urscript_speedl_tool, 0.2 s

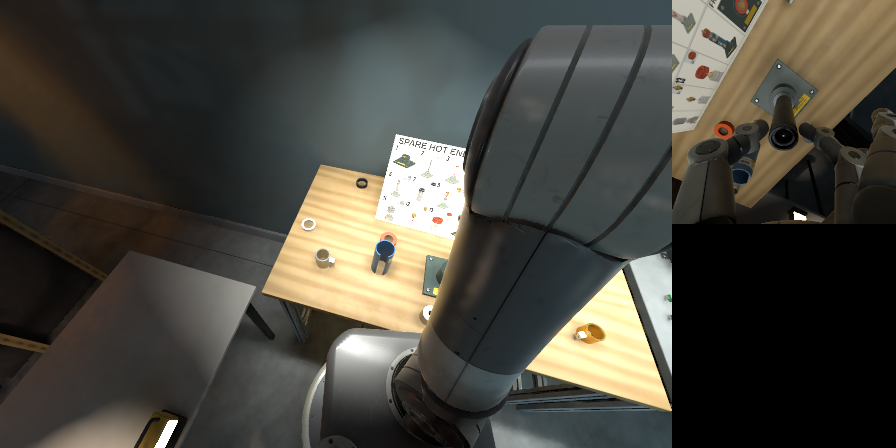R 351 606 351, 0 100 0, 29 0 -96, 41, tips 0 -33 176, 30 116 164, 0 31 178, -30 114 165. Base. Head 4 55. Camera 1605, 0 82 58, 100 0 0

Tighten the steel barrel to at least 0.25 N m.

speedl(in_tool([0.000, 0.002, -0.003, 0.02, 0.01, -2.06]), a=5)
rq_move(186)
set_thumb([0.000, 0.000, 0.000])
set_index([0.000, 0.014, -0.012])
set_middle([0.000, 0.000, 0.000])
set_ring([0.000, 0.024, -0.019])
set_base([0.000, 0.000, 0.00])
set_head([0.00, 0.00])
